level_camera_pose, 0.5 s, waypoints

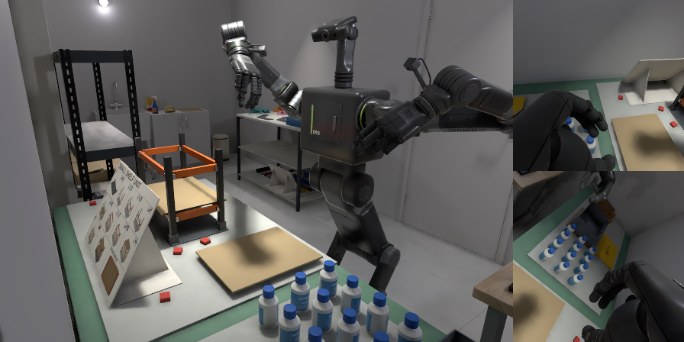R -30 115 1013, -17 98 -12, 55 0 -83, 29, tips 15 25 124, 23 69 126, 7 69 126, -10 40 66, -21 39 59. L 257 189 793, -41 77 50, 77 0 63, 29, tips 15 -25 125, 24 -69 126, 7 -69 125, -10 -40 66, -21 -39 60. Base. Camera 598, 0 30 95, 100 0 0
R492529503483598488555500417029t500500500i500500500m500500500r500500500l500500500 L564547448459577550577500563029t500500500i500500500m500500500r500500500l500500500 B500500500

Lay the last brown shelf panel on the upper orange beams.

R494528502483598488555500417029 L566548448459576550577500563029
